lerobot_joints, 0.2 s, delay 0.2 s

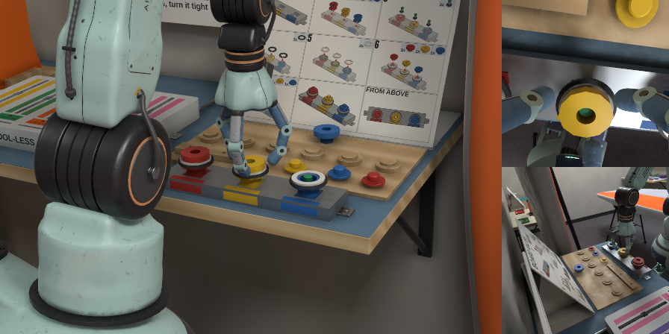R joints -18 2 130 -5 38 119, 305 105 914, 0 0 -100, -12 -99 0, 58, tips 0 -38 147, 30 19 147, -28 24 146. Torso joints 212. Camera -546 -739 1431, 65 64 -41, 69 -72 -4
{"j1.pos": -18.2, "j2.pos": 2.2, "j3.pos": 130.1, "j4.pos": -4.9, "j5.pos": 38.2, "j6.pos": 118.8, "grip.pos": 41, "thumb_x.pos": 0.0, "thumb_y.pos": -37.9, "thumb_z.pos": 146.9, "index_x.pos": 30.1, "index_y.pos": 19.4, "index_z.pos": 146.7, "middle_x.pos": -28.1, "middle_y.pos": 24.0, "middle_z.pos": 146.5, "t1.pos": 212.4}

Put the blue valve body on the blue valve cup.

{"j1.pos": -18.1, "j2.pos": 1.2, "j3.pos": 126.0, "j4.pos": -4.4, "j5.pos": 43.5, "j6.pos": 92.2, "grip.pos": 47, "thumb_x.pos": 0.0, "thumb_y.pos": -41.9, "thumb_z.pos": 146.8, "index_x.pos": 36.0, "index_y.pos": 20.8, "index_z.pos": 146.7, "middle_x.pos": -35.6, "middle_y.pos": 21.1, "middle_z.pos": 146.7, "t1.pos": 212.4}
